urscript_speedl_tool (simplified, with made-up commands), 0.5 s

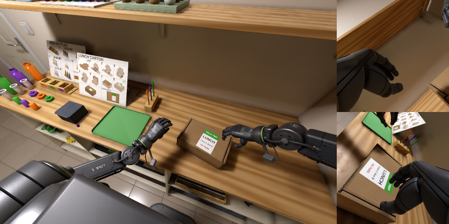R 268 484 262, -5 99 10, -75 -10 65, 40, tips 13 13 104, 18 66 105, 3 66 106, -11 66 102, -23 68 92. L 1 471 331, 55 50 66, -40 86 -32, 15, tips 13 -25 105, 18 -53 105, 4 -52 105, -10 -53 102, -23 -55 91. Base. Head 21 48. Camera 635, 0 74 67, 100 0 0

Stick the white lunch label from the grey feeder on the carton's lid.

right: speedl(in_tool([0.032, -0.135, -0.036, -0.17, -0.16, 0.10]), a=5)
right: rq_move(127)
right: set_thumb([0.000, 0.000, 0.000])
right: set_index([0.000, 0.000, 0.000])
right: set_middle([0.000, 0.000, 0.000])
right: set_ring([0.000, 0.000, 0.000])
right: set_little([0.000, 0.000, 0.000])
left: speedl(in_tool([0.001, 0.000, -0.001, 0.00, 0.00, 0.00]), a=5)
left: rq_move(209)
left: set_thumb([0.000, 0.000, 0.000])
left: set_index([0.000, 0.000, 0.000])
left: set_middle([0.000, 0.000, 0.000])
left: set_ring([0.000, 0.000, 0.000])
left: set_little([0.000, 0.000, 0.000])
set_base([0.000, 0.000, 0.000])
set_head([0.00, 0.00])
